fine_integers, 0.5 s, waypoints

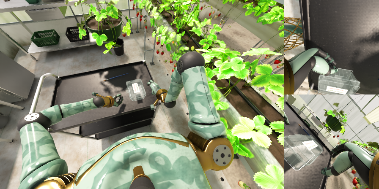R 428 -162 958, 45 5 -89, 88 11 45, 48, tips 13 9 105, 18 70 105, 4 70 105. L 456 43 907, 73 -59 -35, 44 0 90, 6, tips 13 -30 105, 18 -48 105, 4 -48 105. Camera 121 -17 1483, 47 -13 -87, -27 -96 0
42815,-16162,95778,18411,20924,4970,4828,1303,885,10455,1773,6964,10538,350,6982,10481,45574,4347,90685,16265,10797,4110,597,1285,-2977,10478,1773,-4822,10492,353,-4846,10469

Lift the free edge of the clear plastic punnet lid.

44881,-15615,89645,18328,21018,4982,4838,1317,850,10456,1769,6985,10538,349,6977,10485,47493,1080,88119,16203,10941,4183,634,1277,-2943,10395,1772,-4838,10497,352,-4853,10466
